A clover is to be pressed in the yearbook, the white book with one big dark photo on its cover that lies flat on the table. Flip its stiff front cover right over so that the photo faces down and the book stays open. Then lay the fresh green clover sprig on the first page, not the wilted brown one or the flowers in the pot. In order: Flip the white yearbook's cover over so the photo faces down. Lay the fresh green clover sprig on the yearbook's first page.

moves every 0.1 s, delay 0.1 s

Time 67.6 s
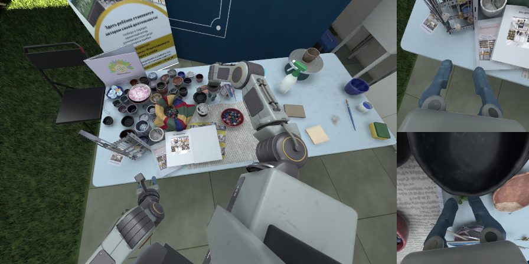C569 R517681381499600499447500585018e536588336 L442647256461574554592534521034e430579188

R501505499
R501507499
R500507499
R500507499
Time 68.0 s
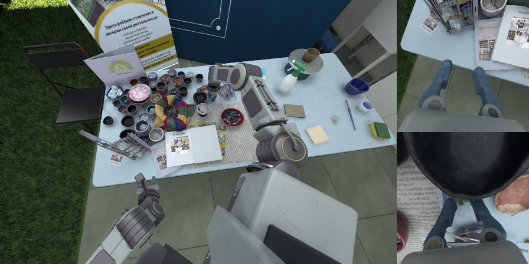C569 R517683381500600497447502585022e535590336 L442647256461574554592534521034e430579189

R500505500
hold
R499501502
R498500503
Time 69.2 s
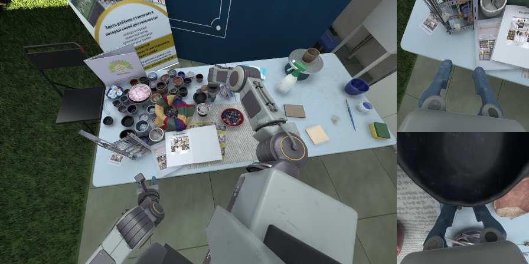C569 R516685382499600499447500585022e535591336 L442647256461574554592534521034e430579188

hold
hold
R500501500500500500497
hold
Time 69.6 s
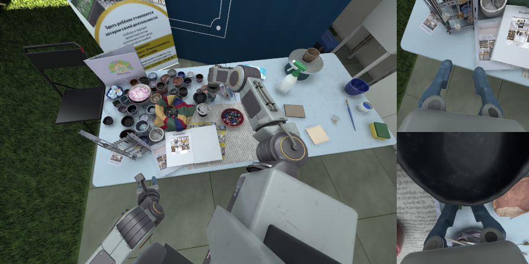C569 R516684382499600499447500585016e535591336 L442647256461574554592534521034e430579188

hold
hold
hold
R500500499
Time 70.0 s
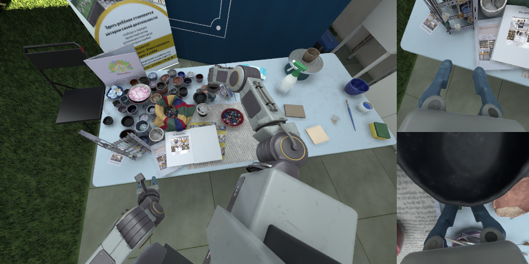C569 R516684382499600499447500585016e535591336 L442647256461574554592534521034e430579188

R500498499
R500496500
R500495500
R500493500
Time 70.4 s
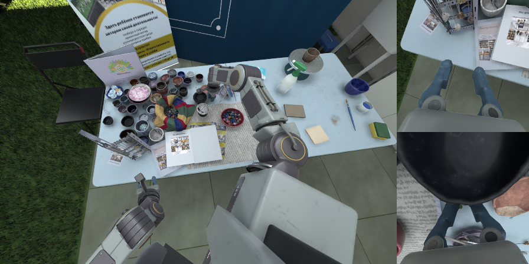C569 R516684382499600499447500585015e535591336 L442647256461574554592534521034e430579189

R500493500
hold
hold
hold
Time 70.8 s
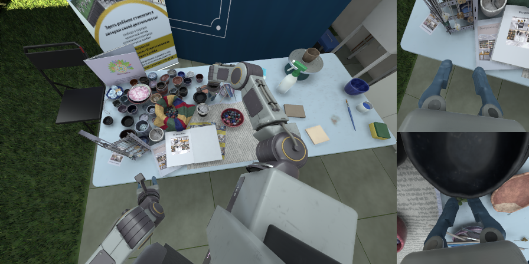C569 R516682382499600499447500585015e536589336 L442647256461574554592534521034e430579188

hold
R500500500500500500509
hold
hold
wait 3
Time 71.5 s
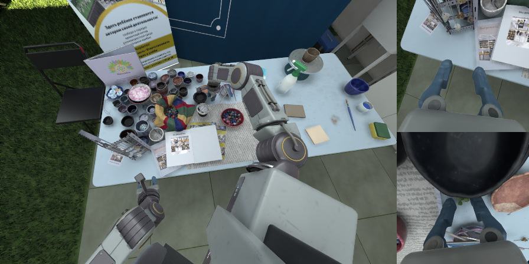C569 R516682382499600499447500585024e536589336 L442647256461574554592534521034e430579188

R501502500498500498500
R502505500494500496500
R503507499492500495500
R503506497493500496500
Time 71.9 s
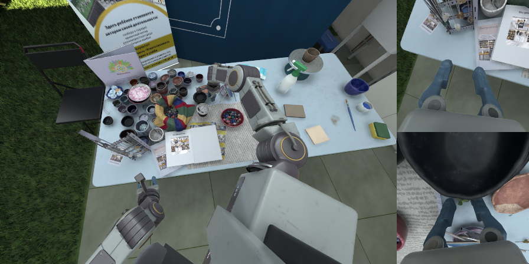C569 R517683382502600495447505585024e534591336 L442647256461574554592534521034e430579189

R503504495495502497500
R503502494498505499500
R502501493499508500500
R502501492500509500500
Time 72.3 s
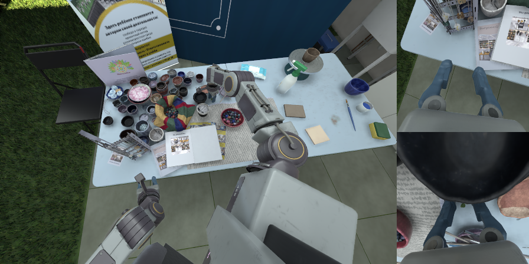C569 R518684380505599490451511586024e531595335 L442647256461574554592534521034e430579188

R502501491500509500500
R502501491499509500500
R502501491499510500500
R502501492499509499500
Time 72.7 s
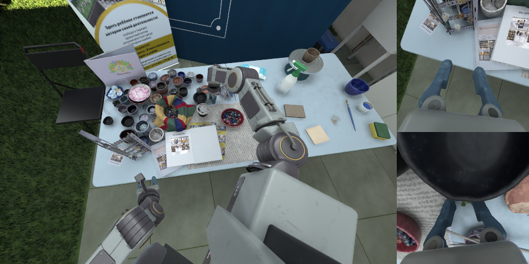C569 R518684378503599490460511591024e534592335 L442647256461574554592534521034e430579188

R502501493500508499500
R502501494500505500500
R501501497502504501500
R501502499506502502500
